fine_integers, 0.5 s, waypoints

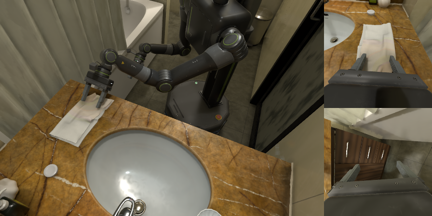R 493 -150 568, 67 47 -57, -19 -63 -75, 110. L 743 189 826, 60 54 -59, 67 -75 -1, 69. Camera 679 778 1527, -25 -53 -81, -93 37 4
49344,-15024,56839,-22054,6080,-7628,11000,74314,18885,82567,-23765,-8984,-12002,6943

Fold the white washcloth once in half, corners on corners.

49312,-14986,56879,-22067,6067,-7638,11000,76867,24798,87148,-23493,-9345,-12083,2943
